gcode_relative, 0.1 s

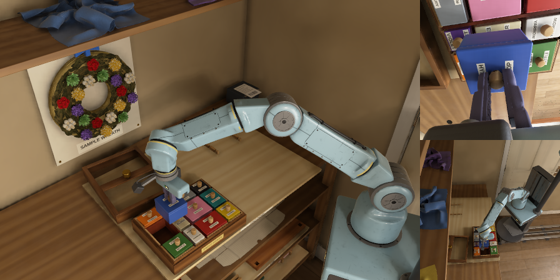R 667 226 171, -1 0 -100, -92 38 1, 14. Camera 243 956 1015, 29 -74 -60, -93 -37 0

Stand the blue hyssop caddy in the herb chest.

G91 G1 X3.5 Y14.6 Z-7.0 A0.0 B0.1 C0.7 S0.3
